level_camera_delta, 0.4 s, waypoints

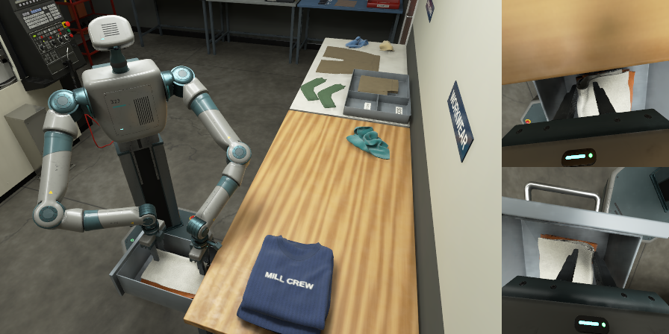R -438 1248 912, 0 100 -1, 33 1 94, 36. L -223 1249 840, 0 100 -2, -32 -2 -95, 38. Base. Camera 1941, -1 63 77, 100 2 0

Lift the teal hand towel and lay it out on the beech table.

R494349507501500499503 L493350507501500500500 B500500500
